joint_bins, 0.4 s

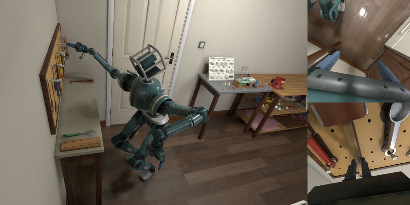R joints 146 112 -96 90 84 -30 -15, 359 -730 390, 89 -36 27, 37 93 0, 15. L joints 19 114 -27 114 109 -76 12, 317 471 58, 0 0 -100, 0 100 0, 110. Torso joints 240. Base. Camera 908 945 961, -61 -58 -54, -75 64 15

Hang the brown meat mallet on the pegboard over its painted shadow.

126 120 118 116 135 140 122 0 128 128 128 128 128 128 128 255 128 128 128 128
